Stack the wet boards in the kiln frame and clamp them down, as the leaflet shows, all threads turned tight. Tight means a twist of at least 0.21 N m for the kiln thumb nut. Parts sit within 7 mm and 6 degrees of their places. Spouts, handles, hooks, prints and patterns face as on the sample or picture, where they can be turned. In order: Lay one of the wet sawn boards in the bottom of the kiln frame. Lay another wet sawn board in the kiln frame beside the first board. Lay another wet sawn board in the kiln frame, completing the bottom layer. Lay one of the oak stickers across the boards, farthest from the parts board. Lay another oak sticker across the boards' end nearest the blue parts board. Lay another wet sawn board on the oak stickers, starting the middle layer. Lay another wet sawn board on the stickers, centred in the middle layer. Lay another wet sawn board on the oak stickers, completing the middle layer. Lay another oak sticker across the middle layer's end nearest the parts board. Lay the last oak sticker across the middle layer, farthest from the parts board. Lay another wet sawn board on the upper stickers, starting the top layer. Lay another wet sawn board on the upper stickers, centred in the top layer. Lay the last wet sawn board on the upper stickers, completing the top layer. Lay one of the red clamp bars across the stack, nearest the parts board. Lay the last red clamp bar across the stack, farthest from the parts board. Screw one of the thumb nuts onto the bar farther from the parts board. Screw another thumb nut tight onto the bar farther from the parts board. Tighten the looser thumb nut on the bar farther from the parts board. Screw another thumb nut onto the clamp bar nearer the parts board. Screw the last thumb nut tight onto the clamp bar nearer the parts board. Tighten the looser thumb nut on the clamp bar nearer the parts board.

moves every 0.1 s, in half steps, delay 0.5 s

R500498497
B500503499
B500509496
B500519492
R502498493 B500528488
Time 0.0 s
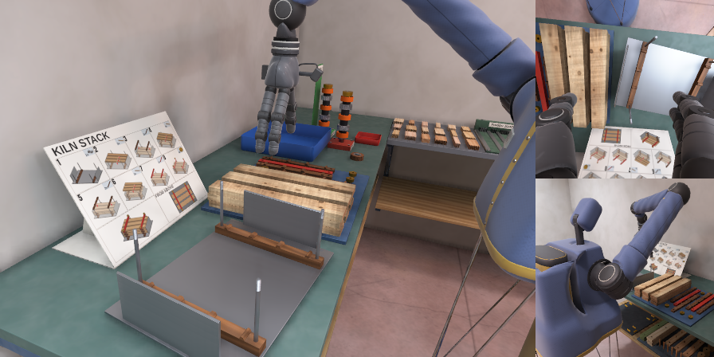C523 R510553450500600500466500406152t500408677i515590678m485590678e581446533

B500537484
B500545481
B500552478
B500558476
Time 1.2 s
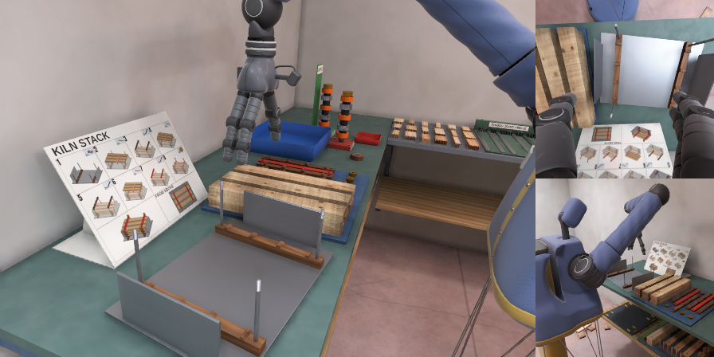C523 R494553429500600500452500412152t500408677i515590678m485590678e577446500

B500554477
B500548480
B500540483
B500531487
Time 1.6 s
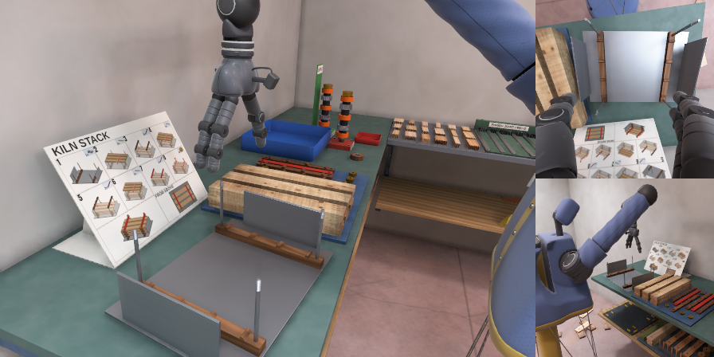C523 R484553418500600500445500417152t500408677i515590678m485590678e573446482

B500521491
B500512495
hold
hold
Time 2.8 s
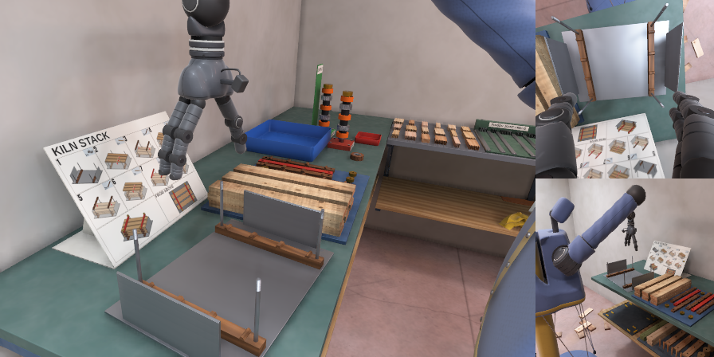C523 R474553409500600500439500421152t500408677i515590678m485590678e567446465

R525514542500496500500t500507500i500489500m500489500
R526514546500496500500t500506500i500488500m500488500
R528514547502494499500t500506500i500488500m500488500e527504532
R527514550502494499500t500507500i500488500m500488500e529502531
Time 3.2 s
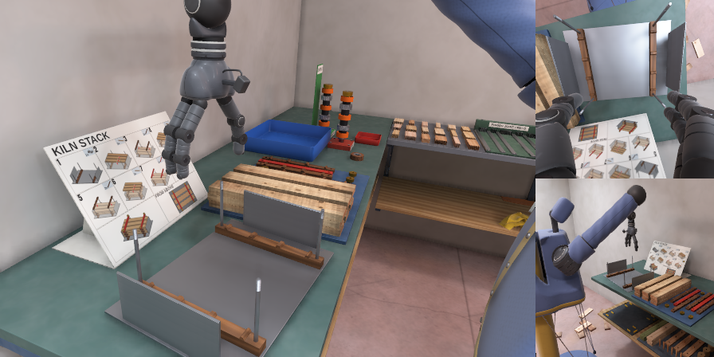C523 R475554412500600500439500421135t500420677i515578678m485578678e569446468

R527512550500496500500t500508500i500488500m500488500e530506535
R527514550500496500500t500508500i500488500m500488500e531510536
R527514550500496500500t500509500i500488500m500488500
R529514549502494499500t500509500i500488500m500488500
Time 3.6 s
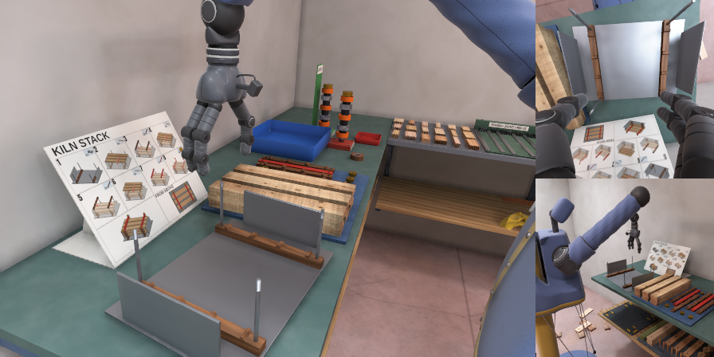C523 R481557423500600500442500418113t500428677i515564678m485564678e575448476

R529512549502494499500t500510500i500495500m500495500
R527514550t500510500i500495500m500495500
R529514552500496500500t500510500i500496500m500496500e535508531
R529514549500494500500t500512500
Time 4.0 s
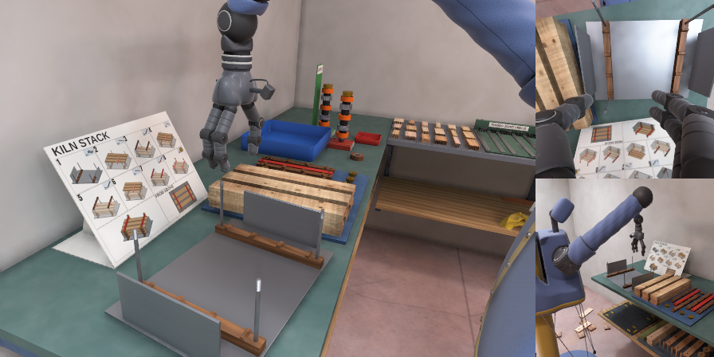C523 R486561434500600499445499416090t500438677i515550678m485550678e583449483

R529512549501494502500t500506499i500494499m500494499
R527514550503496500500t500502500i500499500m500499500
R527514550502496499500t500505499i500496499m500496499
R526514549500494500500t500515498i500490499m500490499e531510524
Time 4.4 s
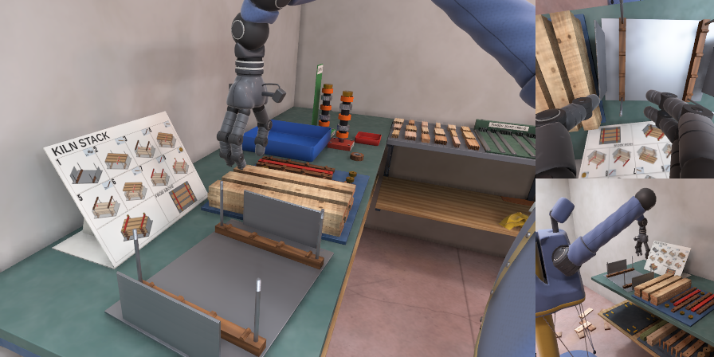C523 R492564446500600499448500414071t500450677i515543678m485543678e590451490

R527514550500494500500t500503500i500499500m500499500
R529512549500496500500t500498501i500504501m500504501
R527512550502496499500i500507501m500507501
R527512550503494500500
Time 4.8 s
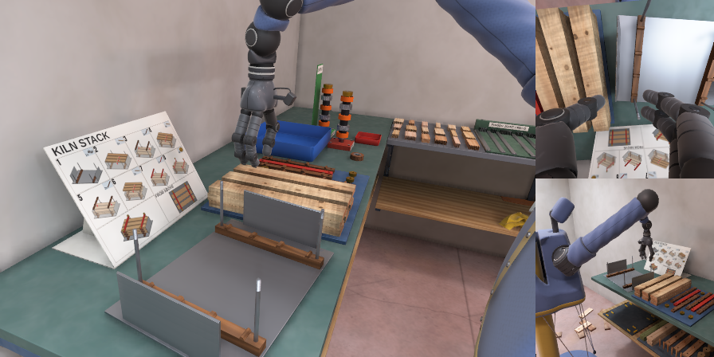C523 R498567457500600500451500413060t500456676i515539678m485539678e597453497

R527514550e532510522
R529514549500496500500e531510521
R529512549500494500500e530512519
R529512552502494499500
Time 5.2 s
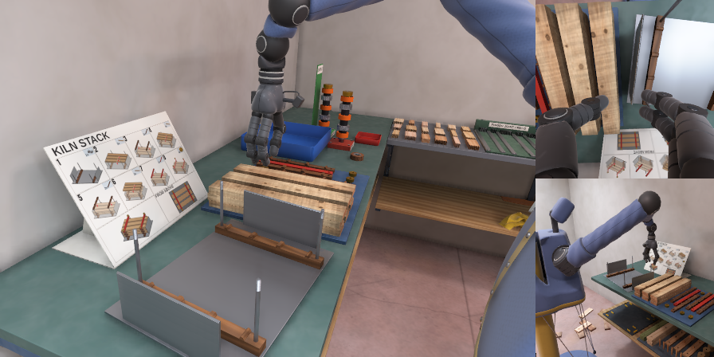C523 R504571469500600499455500411057t500460677i515539678m485539678e605455502

R527512550502496499500
R526514549500496500500
R525512544501496502500
R521508537503496500500e522510513
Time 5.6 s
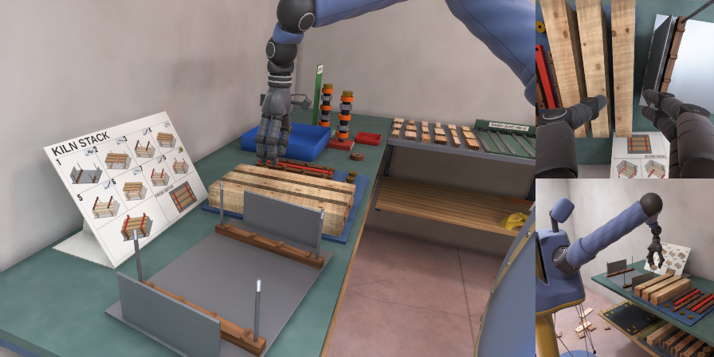C523 R510574481500600500459500409059t500459677i515540678m485540678e612457506

R516506528e512504505
R509502516500498500500
R505500506
R503498500
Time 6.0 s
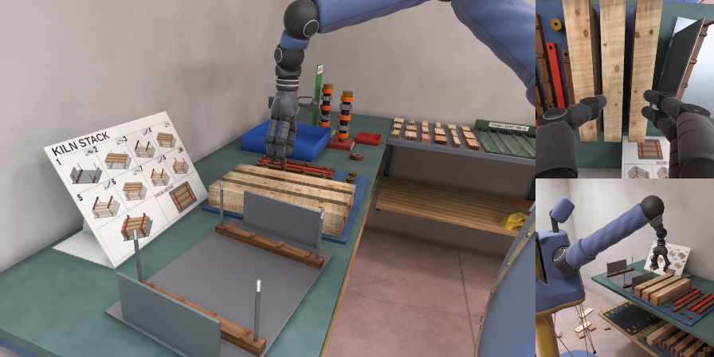C523 R515578492500600500462499408059t500459677i515540678m485540678e619460511

hold
hold
hold
hold
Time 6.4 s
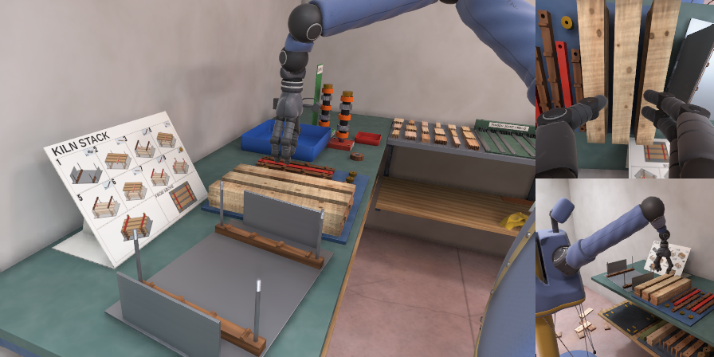C523 R517579497500600500463500407059t500459677i515540678m485540678e622460512

R500496494
R500494494
R500494494
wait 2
R500498497
hold
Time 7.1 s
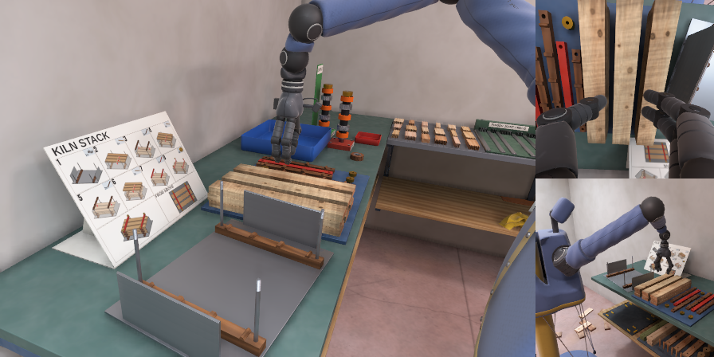C523 R518579496500600500463500407059t500459677i515540678m485540678e622460512

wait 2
R500506497
R497518497
R496544498
R497568500
R499584498e483572536
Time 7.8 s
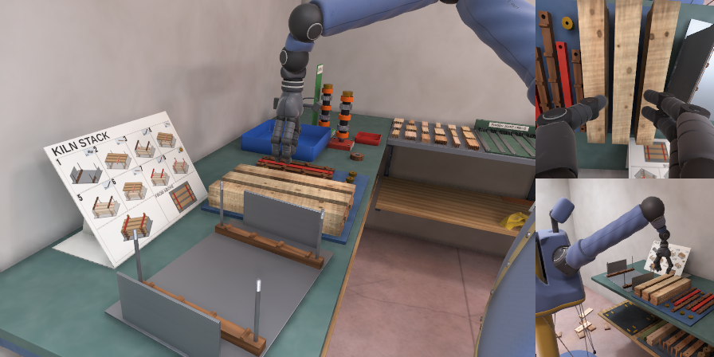C523 R518579496500600500463500407059t500459677i515540678m485540678e622460512

R500582497e485576534
R500566497
R502544496
R500520494
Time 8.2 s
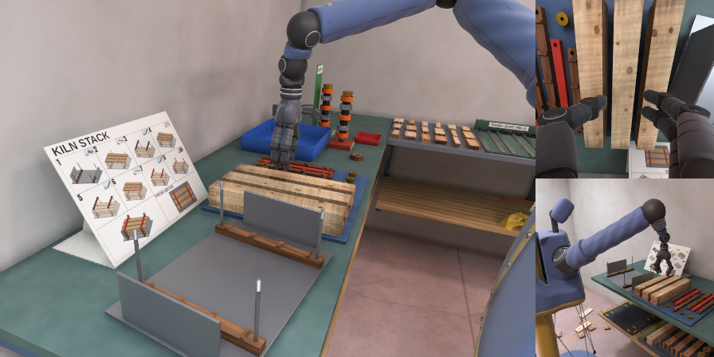C523 R517588496500600500463500407059t500459677i515540678m485540678e619466514

R502508496t500501500i500496500m500496500
Rt500501500i500496501m500496501
R500504497t500502499i500499500m500499500
Rt500511498i500495499m500495499
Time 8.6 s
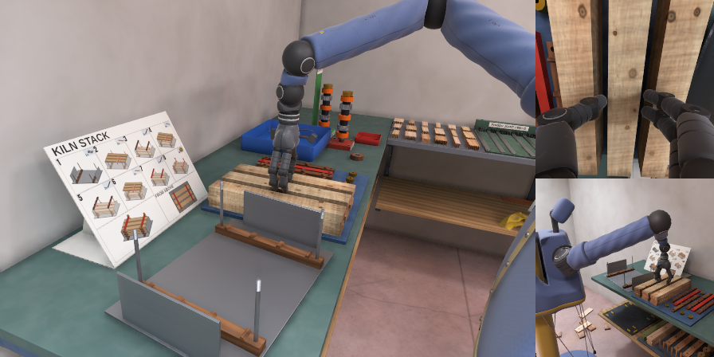C523 R517603497500600500463500407059t500459677i515540678m485540678e616477519

Rt500520495i500489497m500489497
Rt500525493i500485496m500485496
Rt500523494
Rt500524494i500483496m500483496
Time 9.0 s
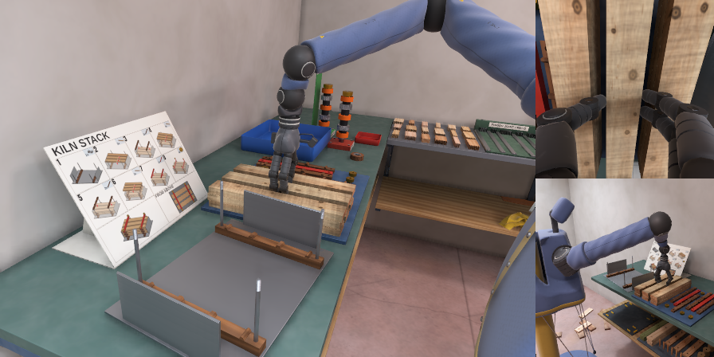C523 R517604496500600499463499407055t500458677i515536678m485536678e616478519

R500496497
R500488497
R499472493
R498454489502496499500
R493436480500490500500e500464484
R487422466500484500500
R481418450500474500500
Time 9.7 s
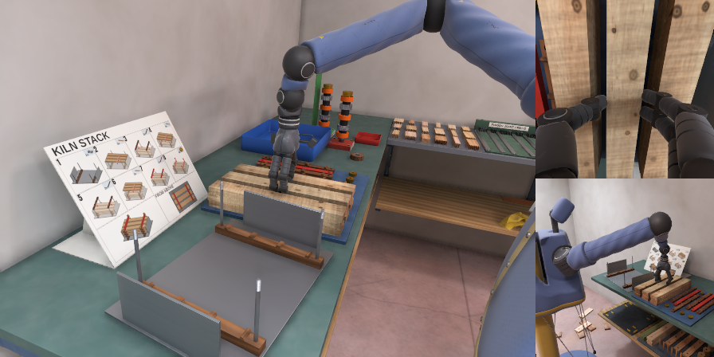C523 R517604497500600499463499407052t500461676i515536677m485536677e616478519

R478424437502468499500
R476432429500464500500e473456465
R478442422500462500500e470458465
R482456415500462500500e470468468
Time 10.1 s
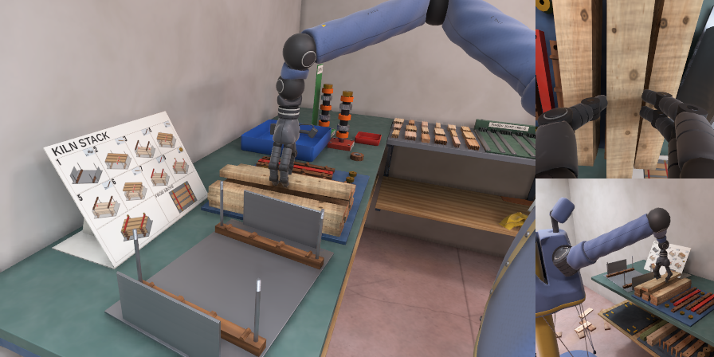C523 R515592493500600499470499405052t500461676i515536678m485536678e617470516

R487470408500462500500e467476471
R492482404499462498500e465480472
R495486402499462498500e462482472
R495490399499462498500e461486473
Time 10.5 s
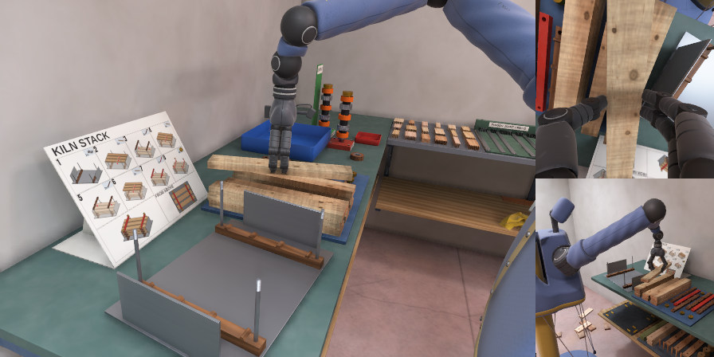C523 R511579478500600500495500400052t500461676i515536678m485536678e612460509

R493490400498462501500e461486470
R493490400498462501500e460486469
R495490402498462501500e459486464
R493490400497462500500e456490464
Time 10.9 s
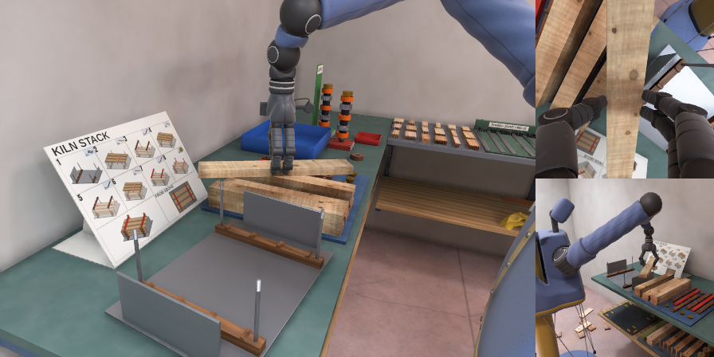C523 R509575458501600500524500403052t500461676i515536678m485536678e604455501

R493492400499462498500e453490461
R492494399499462498500e452488457
R492494399498462501500e452488454
R492494402498464501500e454490455
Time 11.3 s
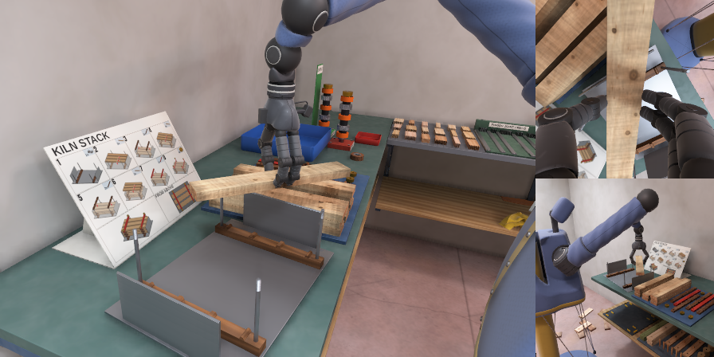C523 R508574437500600500550500414052t500461676i515536678m485536678e595450493

R493494409498466501500e457492456
R494496423497472500500e465496462
R496496440499478498500
R497496463500486500500
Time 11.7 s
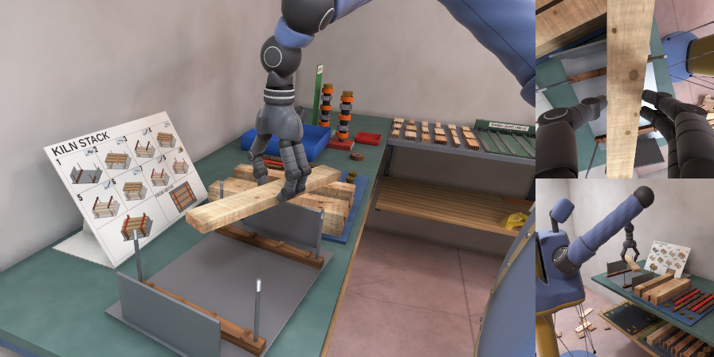C523 R506573416501600500573499432052t500461676i515536678m485536678e584447483

R499494480498492501500
R501496492
hold
hold
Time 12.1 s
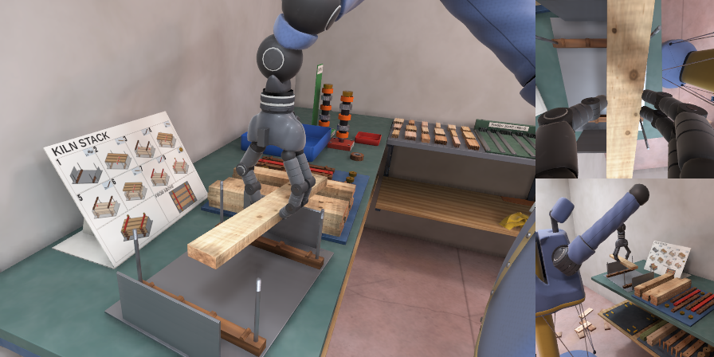C523 R505573400501600500586499449052t500461676i515536678m485536678e576445473

hold
hold
hold
hold
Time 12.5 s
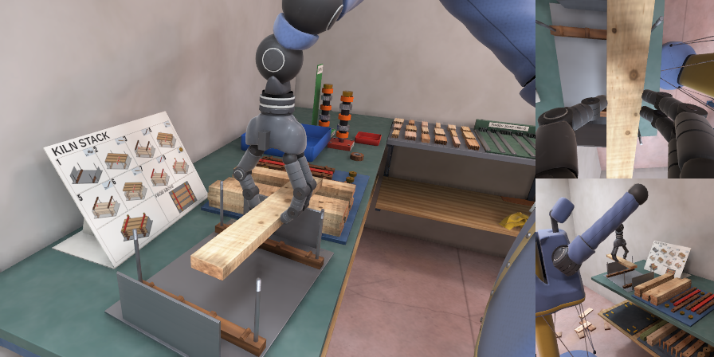C523 R505573398501600499588499452052t500461676i515536678m485536678e575445472

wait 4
R500502497
R500512497
R500530497
R500548497
R500564497e468538506
R502576499e463544506
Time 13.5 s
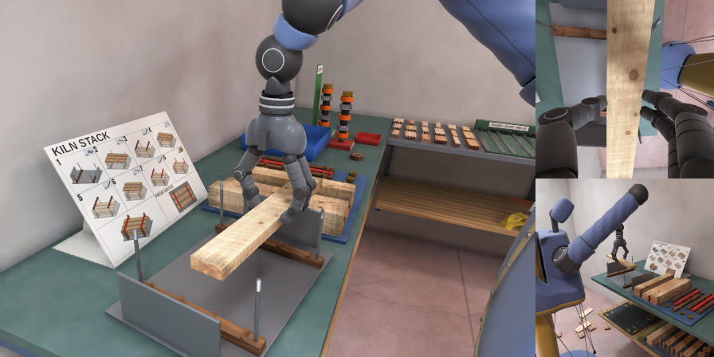C523 R505573398501600499588499452052t500461676i515536678m485536678e575445472

R502580499e460552505
R502582496500500500500e460556508
R502578499e463554506
R502568499e469548503
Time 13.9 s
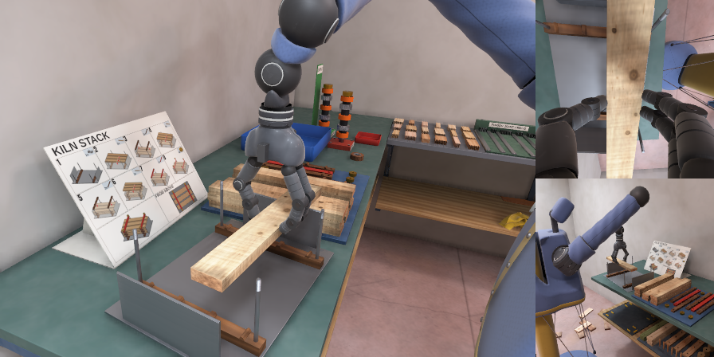C523 R505582398501600499588499452052t500461676i515536678m485536678e570451473

R502550499
R502534496t500517496i500487497m500487497
R500516497t500506499i500495499m500495499
R500506497t500499500i500501500m500501500
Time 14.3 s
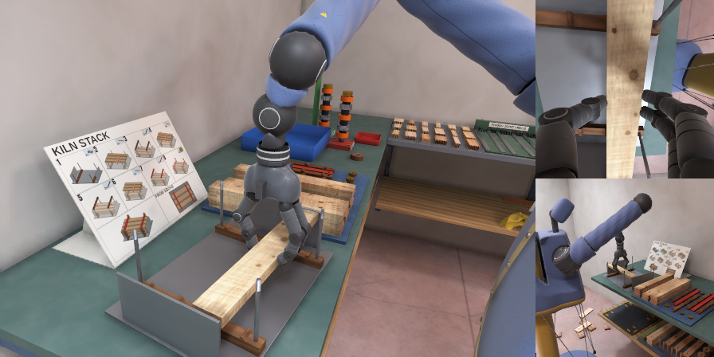C523 R505600398502600499588498452052t500461676i515536678m485536678e561462474

Rt500498500i500502500m500502500
Rt500497500i500503500m500503500
R499498498
Rt500498500i500502500m500502500
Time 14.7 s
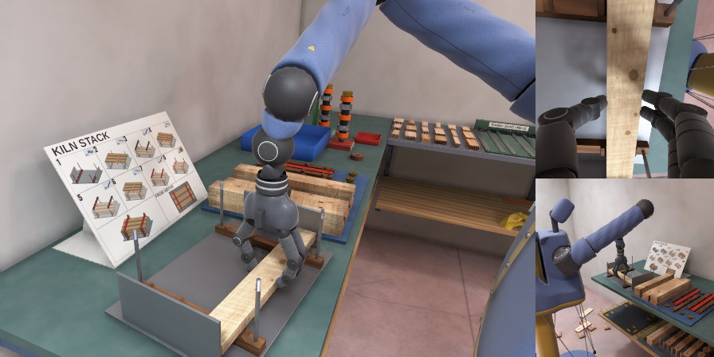C523 R505611398501600499588498452052t500461676i515536678m485536678e557468475

R499498498t500499500i500502500m500502500
hold
hold
hold
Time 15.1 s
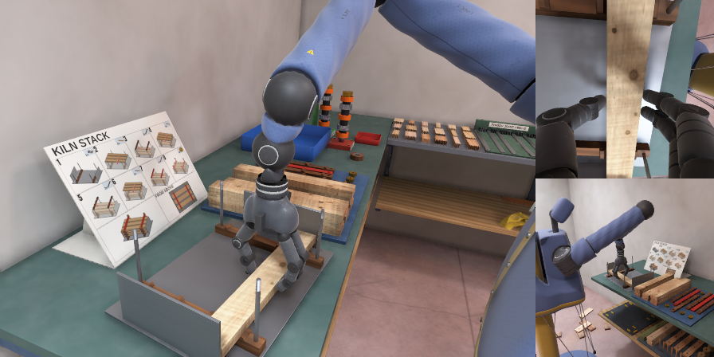C523 R505611398501600499588499452058t500458676i515539678m485539678e557468475

R500494497
R500490500500502500500
R502478509500506500500
R505468522502510499500m500501500
R511458543502516499500
R512452563500524500500e559474541
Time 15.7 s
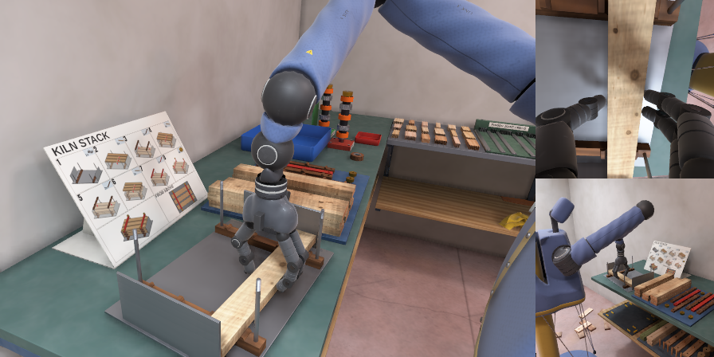C523 R504611398501600499588499452061t500457676i515541678m485541678e558468475

R514452580500530500500
R517454591502534499500
R517454593502536499500
R517456593502536499500t500498500i500502500m500502500e577486547
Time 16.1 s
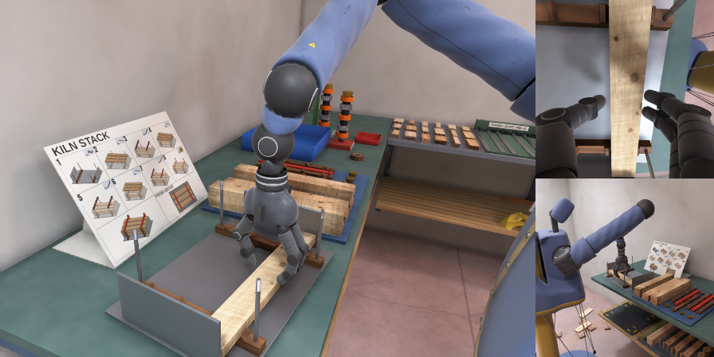C523 R505606402501600499585498447061t500457676i515541678m485541678e563465479

R518460595503534500500e576486543
R517464596503534500500t500499500e573492542
R518470598502536499500e571500542
R518474601502536499500e568504539
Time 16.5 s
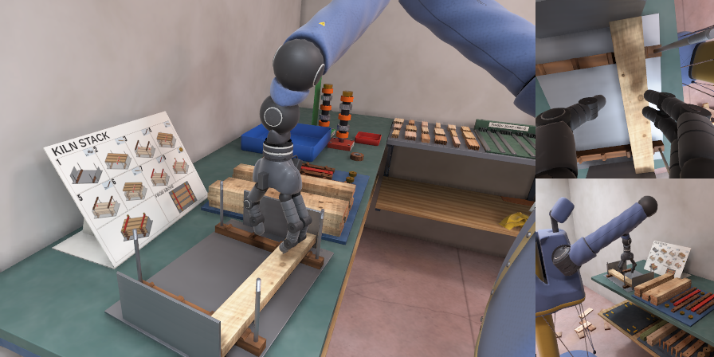C523 R508597420501600499571499429061t500457676i515541678m485541678e580460491

R518480601503536500500e565508536
R516480602503536500500e561510534
R518482601502536499500e557510530
R519480602502536499500e555510527
